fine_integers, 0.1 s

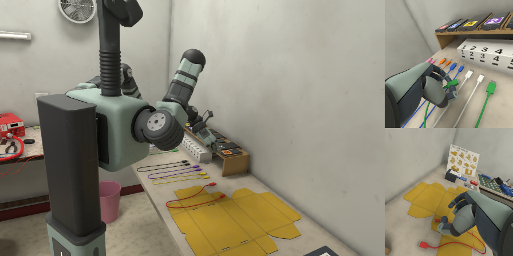R 420 -227 196, 41 -30 -86, -58 -81 1, 14, tips 14 21 91, 14 58 91, 5 37 62, -9 34 55. L 610 242 55, 28 -41 -87, -82 -57 1, 3, tips 15 -27 90, 16 -48 92, 6 -38 52, -9 -36 47. Base. Camera -480 -668 647, 79 51 -33, 56 -83 8
41953,-22735,19618,27452,-8807,7371,1417,1383,2084,9056,1405,5843,9147,534,3679,6199,-860,3360,5531,60955,24246,5536,25008,-12961,6623,286,1519,-2742,9030,1609,-4787,9176,572,-3789,5238,-906,-3593,4708,0,0,0

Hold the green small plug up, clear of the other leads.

40003,-21706,19584,27013,-9698,7108,1433,1381,2064,9057,1376,5845,9138,534,3627,6141,-860,3360,5542,60562,27802,5935,23574,-14836,6353,0,1522,-3342,8734,1634,-4187,8876,573,-3791,5230,-908,-3595,4700,10,1,2
